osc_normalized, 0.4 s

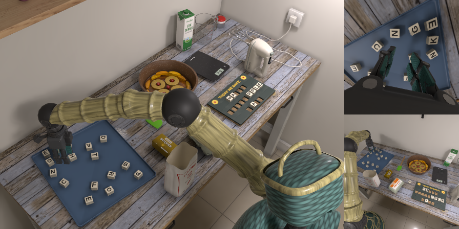R 890 23 90, -1 0 -100, 51 -86 -1, 40. Base. Camera 147 506 1217, 33 -59 -74, -85 -52 4

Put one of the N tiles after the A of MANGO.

[0.190, 0.365, -0.060, 0.004, 0.003, 0.333, 0.28, 0.000, 0.000, 0.000]
